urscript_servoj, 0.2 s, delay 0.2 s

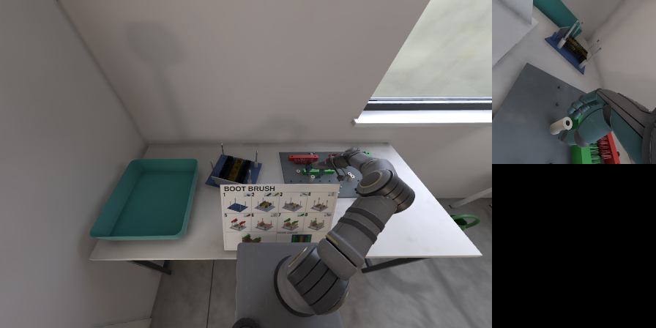R joints 51 62 28 69 15 58 -105, 519 -190 58, 0 0 -100, 50 87 0, 30, tips 12 18 105, 20 60 106, 5 60 105. Torso joints 581. Base. Head 0 50. Camera 17 158 749, 64 0 -77, 0 -100 0
servoj([0.8942, 1.0900, 0.4837, 1.1990, 0.2572, 1.0052, -1.8332])
rq_move(161)
set_thumb([0.012, 0.018, 0.105])
set_index([0.020, 0.060, 0.106])
set_middle([0.005, 0.060, 0.105])
set_torso([0.581])
set_base([0.000, 0.000, 0.0000])
set_head([-0.0004, 0.8714])

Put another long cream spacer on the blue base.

servoj([0.8918, 1.1126, 0.4811, 1.1923, 0.2548, 0.9923, -1.8427])
rq_move(159)
set_middle([0.005, 0.061, 0.105])
